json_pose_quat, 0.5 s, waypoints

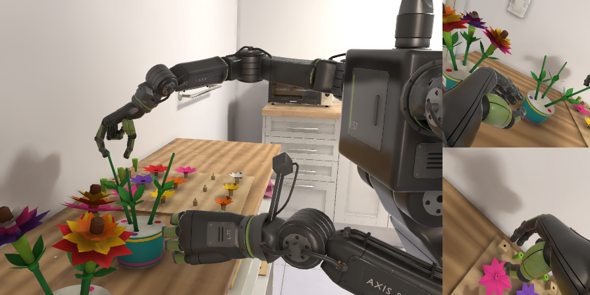R 635 -280 151, 8 1 -100, 99 -9 8, 37, tips 15 20 125, 23 72 126, 6 73 126, -10 41 66, -21 39 60. L 448 140 130, 30 -87 -40, -95 -25 -16, 11, tips 15 -34 124, 21 -60 125, 4 -60 125, -12 -60 122, -28 -62 109. Base. Camera 442 786 419, -7 -97 -23, -100 7 1
{"right": {"position": [0.635, -0.280, 0.151], "rotation": [0.027, 0.736, 0.675, 0.033], "gripper": 0.037, "thumb": [0.015, 0.020, 0.125], "index": [0.023, 0.072, 0.126], "middle": [0.006, 0.073, 0.126], "ring": [-0.010, 0.041, 0.066], "little": [-0.021, 0.039, 0.060]}, "left": {"position": [0.448, 0.140, 0.130], "rotation": [0.278, 0.634, -0.545, 0.473], "gripper": 0.011, "thumb": [0.015, -0.034, 0.124], "index": [0.021, -0.060, 0.125], "middle": [0.004, -0.060, 0.125], "ring": [-0.012, -0.060, 0.122], "little": [-0.028, -0.062, 0.109]}, "base": [0.000, 0.000, 0.000]}

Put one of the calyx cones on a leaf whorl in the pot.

{"right": {"position": [0.689, -0.362, 0.081], "rotation": [-0.003, 0.767, 0.642, 0.000], "gripper": 0.036, "thumb": [0.015, 0.021, 0.125], "index": [0.023, 0.073, 0.126], "middle": [0.007, 0.073, 0.126], "little": [-0.022, 0.039, 0.060]}, "left": {"index": [0.021, -0.059, 0.126]}}
